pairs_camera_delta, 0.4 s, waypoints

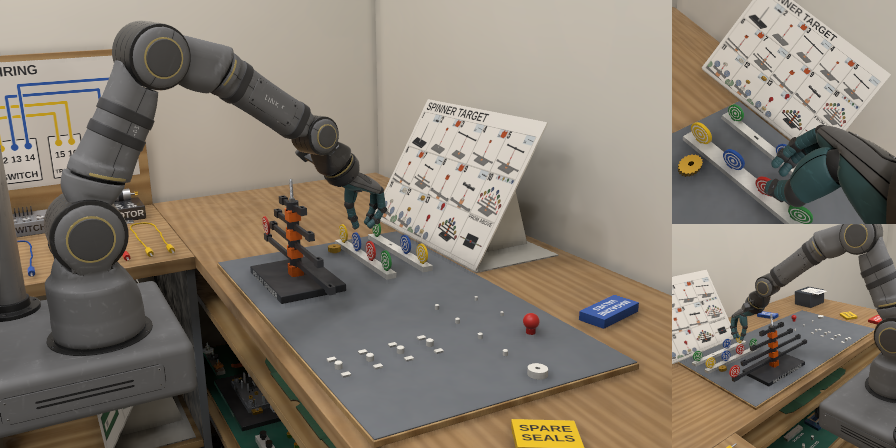R 49 -4 1353, -4 89 45, 92 -15 37, 14, tips 12 26 105, 20 53 106, 6 52 105. Base. Camera 487, -4 -96 -29

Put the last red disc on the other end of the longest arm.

position x=+19 y=+14 z=-3 rotation rx=+0.9 ry=-0.5 rz=-0.1 grip=+1 thumb thumb_x=+0 thumb_y=+0 thumb_z=+0 index index_x=+0 index_y=+1 index_z=+0 middle middle_x=+0 middle_y=+0 middle_z=+0 | base forward=+0 left=+0 turn_left=+0.0
